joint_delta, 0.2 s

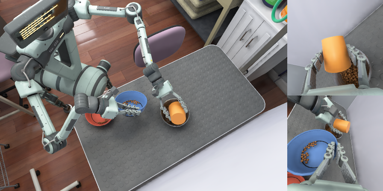R joints 55 40 -20 117 -122 92 -5, 626 -181 1016, 71 36 -60, 62 -72 31, 5. L joints 94 18 -97 76 42 -28 24, 807 -100 949, 78 -52 -35, -63 -58 -52, 72. Torso joints 283. Camera 734 -391 1779, -13 35 -93, 93 37 1

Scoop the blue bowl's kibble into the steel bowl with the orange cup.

R546501460487481508443496 L468516532513438512541490
